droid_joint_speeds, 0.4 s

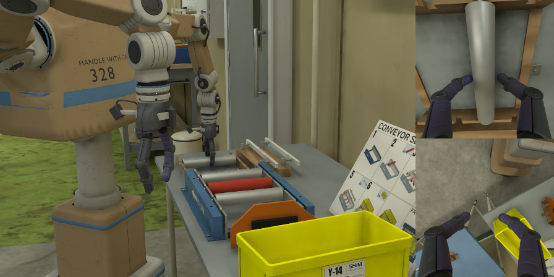R joints 122 36 -124 106 -70 20 61, 387 -292 295, 0 0 -100, -8 100 0, 50, tips 0 -34 146, 0 33 146. L joints 62 97 -145 82 -7 11 32, 9 656 29, -1 0 -100, -63 77 0, 43, tips 0 30 146, 0 -29 146. Torso joints 621. Base. Camera 915 -1106 613, -45 86 -24, 89 45 -3

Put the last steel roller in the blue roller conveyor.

[0.00, 0.00, 0.00, 0.00, 0.00, 0.00, 0.00, 0.60, 0.000, 0.000, 0.000, 0.000, 0.000, 0.000, -0.08, -0.03, 0.02, 0.00, 0.07, 0.00, 0.04, 0.67, 0.000, -0.006, 0.000, 0.000, 0.005, 0.000, 0.000, 0.000, 0.000, 0.000]
